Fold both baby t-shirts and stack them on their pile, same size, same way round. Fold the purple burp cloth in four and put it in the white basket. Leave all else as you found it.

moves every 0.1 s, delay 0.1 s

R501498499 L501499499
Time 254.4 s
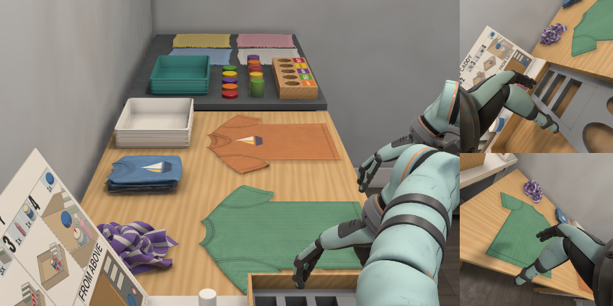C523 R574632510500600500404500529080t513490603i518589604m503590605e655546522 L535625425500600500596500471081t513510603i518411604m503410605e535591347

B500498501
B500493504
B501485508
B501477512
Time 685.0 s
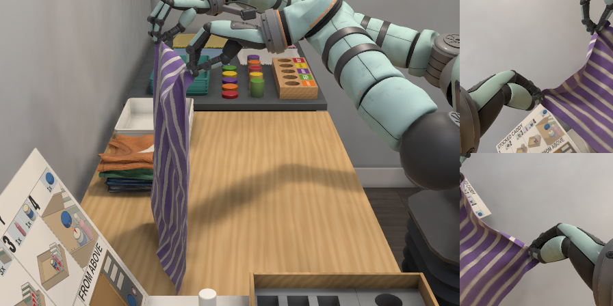C523 R466564530448580470430440461000t516539603i518548605m504543603e552571603 L486564478440580501580560499000t514458601i518455605m505458603e560570413

R491475495496495507500 L499474498500495508500
R495485497497497505500 L500484499e499494504
L501494500500499502500
R502498500
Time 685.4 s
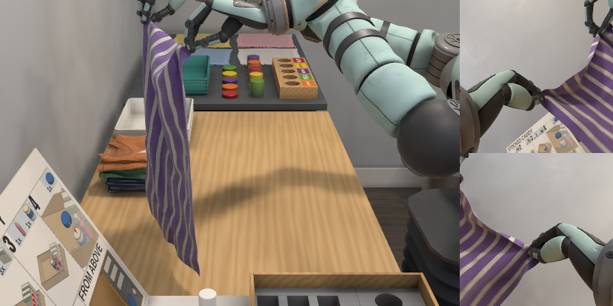C523 R462556527444574464437433460000t516539603i518548605m504543603e550570599 L485556478433574497574567503000t514458601i518455605m505458603e559567416

hold
hold
B499498500
B495491500
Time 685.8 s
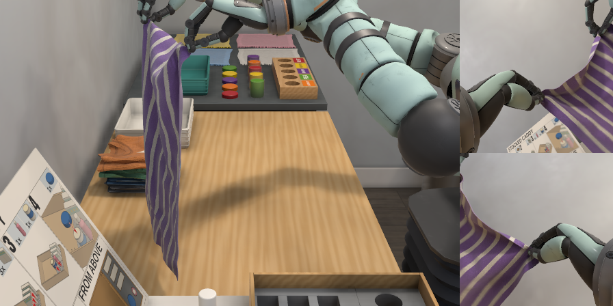C523 R462556527444574464437433460000t516539603i518548605m504543603e550570599 L485556477433574497574567503000t514458601i518455605m505458603e560567415

B488479500
B481467500
B476458499
B472451499
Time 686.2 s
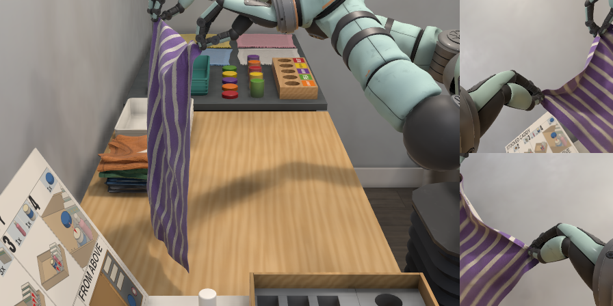C523 R468556537444574464437433460000t516539603i518548605m504543603e555570608 L491556487433574497574567503000t514458601i518455605m505458603e564566424

B471448499
B472450499
B474455499
B478461500
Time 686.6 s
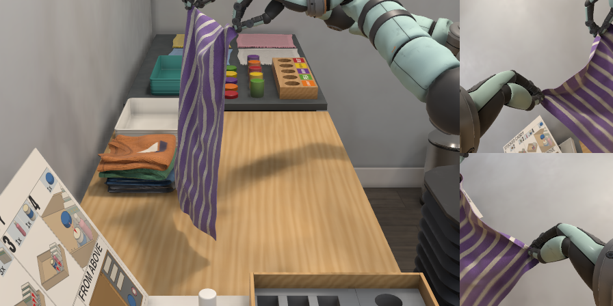C523 R482555562443574464437433461000t516539603i518548605m504543603e568570629 L505555512433574497574567503000t514458601i518455605m505458603e577567446

B484471500
B490483499
hold
hold
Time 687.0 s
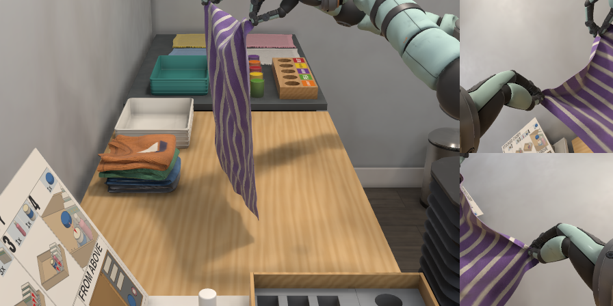C523 R488555573443574463437433461000t516539603i518548605m504543603e575570642 L511555523433574497574567502000t514458601i518455605m505458603e584567459

hold
hold
hold
hold
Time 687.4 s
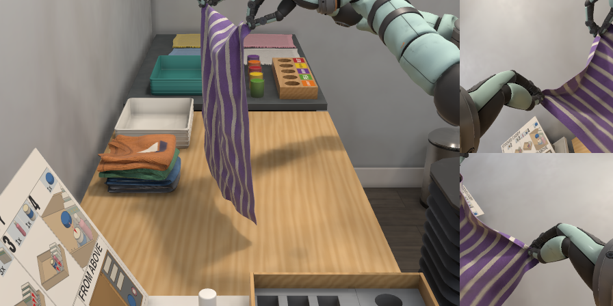C523 R487556571443574464437433460000t516539603i518548605m504543603e576570642 L510556521433574497574567503000t514458601i518455605m505458603e584567459

hold
R501499499
hold
hold
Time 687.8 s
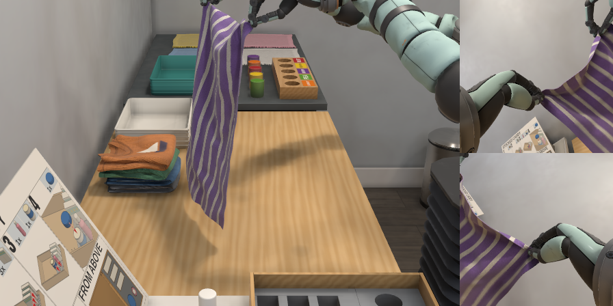C523 R488556572443574464437433461000t516539603i518548605m504543603e576570643 L510556521433574497574567503000t514458601i518455605m505458603e584567459

hold
hold
hold
hold
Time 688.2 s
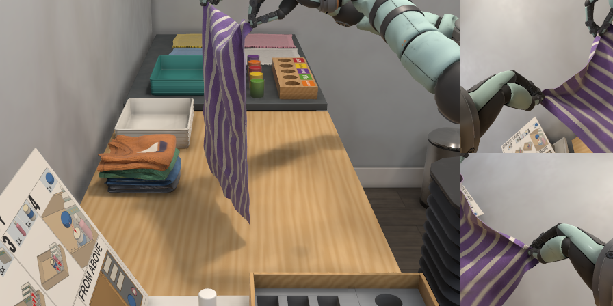C523 R488556572443574464437433461000t516539603i518548605m504543603e576570643 L510556521433574497574567503000t514458601i518455605m505458603e584567459

hold
hold
hold
hold
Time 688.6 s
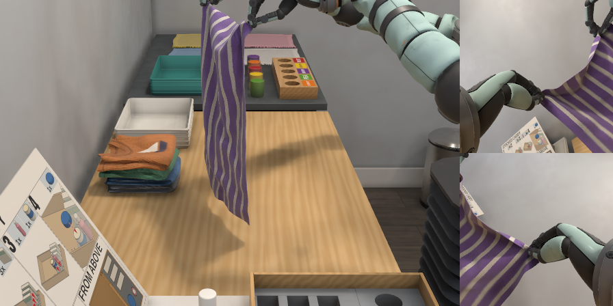C523 R488556571443574464437433461000t516539603i518548605m504543603e576570643 L510556521433574497574567503000t514458601i518455605m505458603e584567459

hold
hold
hold
hold
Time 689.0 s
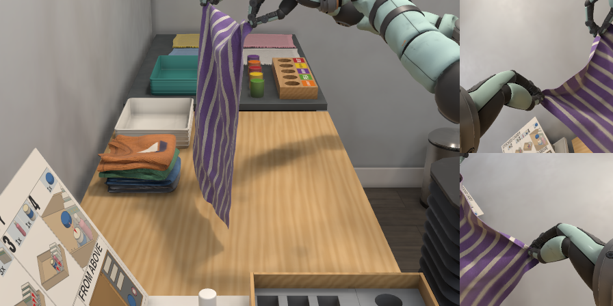C523 R488556572443574464437433461000t516539603i518548605m504543603e576570643 L510556521433574497574567503000t514458601i518455605m505458603e584567459

hold
hold
hold
hold
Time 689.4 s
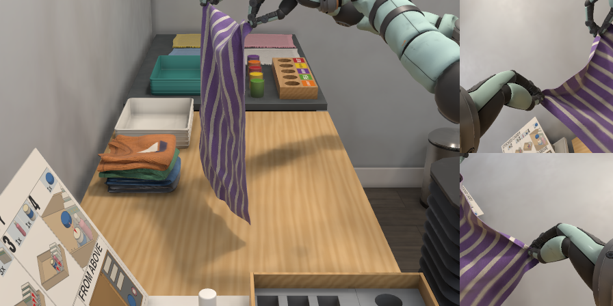C523 R488556572443574464437433461000t516539603i518548605m504543603e576570643 L510556521433574497574567503000t514458601i518455605m505458603e584567459

hold
hold
hold
hold
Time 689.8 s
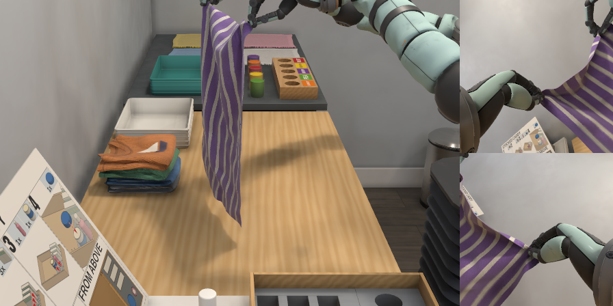C523 R488556572443574464437433461000t516539603i518548605m504543603e576570643 L510556521433574497574567503000t514458601i518455605m505458603e584567459

hold
hold
hold
hold
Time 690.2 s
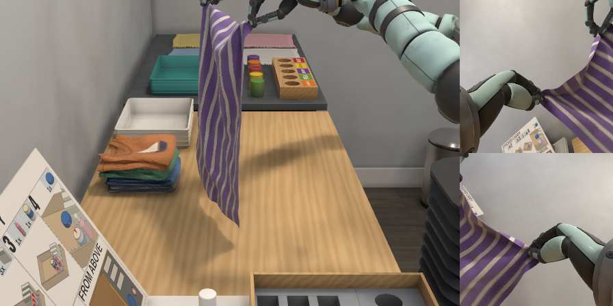C523 R488556572443574464437433461000t516539603i518548605m504543603e576570643 L510556521433574497574567503000t514458601i518455605m505458603e584567459

hold
hold
hold
hold
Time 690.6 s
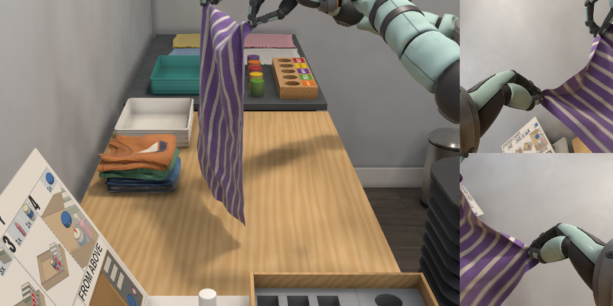C523 R488556572443574464437433461000t516539603i518548605m504543603e576570643 L510556521433574497574567503000t514458601i518455605m505458603e584567459

hold
hold
hold
hold
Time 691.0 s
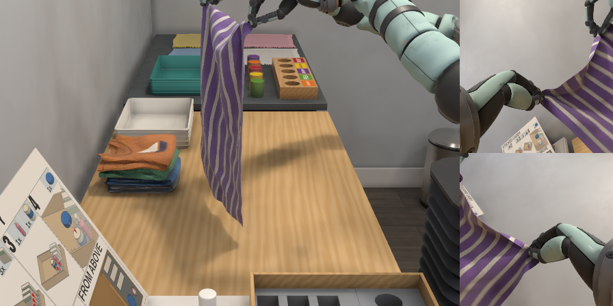C523 R488556572443574464437433461000t516539603i518548605m504543603e576570643 L510556521433574497574567503000t514458601i518455605m505458603e584567459

hold
hold
hold
hold
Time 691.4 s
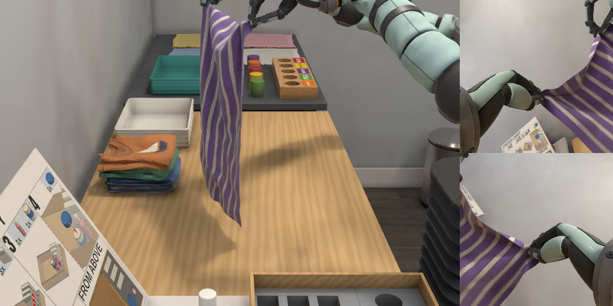C523 R488556572443574464437433461000t516539603i518548605m504543603e576570643 L510556521433574497574567503000t514458601i518455605m505458603e584567459

hold
hold
hold
hold
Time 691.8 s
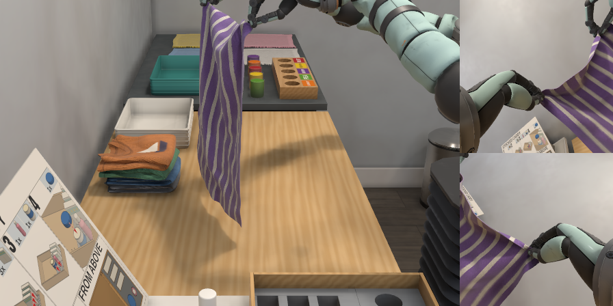C523 R488556572443574464437433461000t516539603i518548605m504543603e576570643 L510556521433574497574567503000t514458601i518455605m505458603e584567459

hold
hold
hold
hold
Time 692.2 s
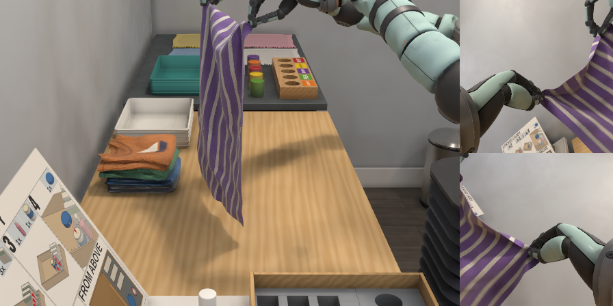C523 R488556572443574464437433461000t516539603i518548605m504543603e576570643 L510556521433574497574567503000t514458601i518455605m505458603e584567459

hold
hold
hold
hold
R504501503501500499500 L505501501500500499500
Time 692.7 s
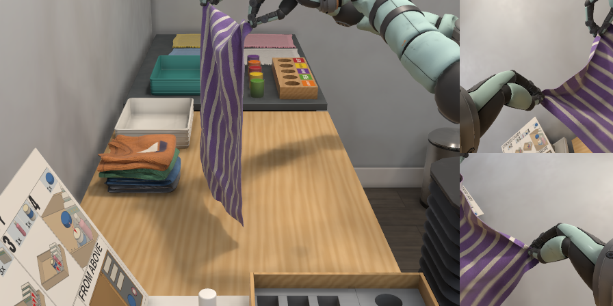C523 R488556572443574464437433461000t516539603i518548605m504543603e576570643 L510556521433574497574567503000t514458601i518455605m505458603e584567459

R507505505 L509504501500500498500
R508506506501500498500 L511505501500499497500
R508505507502499498500 L511506502500499497500
R510507506502499498500 L511507503500500497500
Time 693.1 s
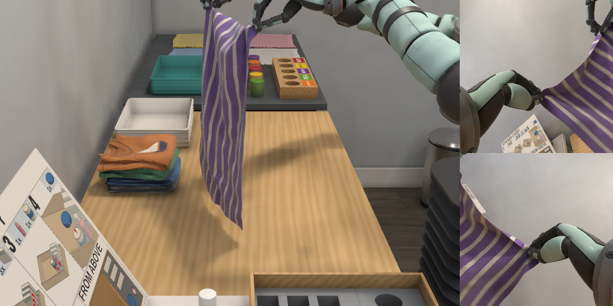C523 R489558573445576465436435460000t516539603i518548605m504543603e577570645 L513558522435576497576565503000t514458601i518455605m505458603e585567458

R511509505502500497500 L511509504500500497500
R511509505502500496500 L511509504501500496500
R511509504502500496500 L511509505501500496500
R512509505502500497500 L511509505500500496500
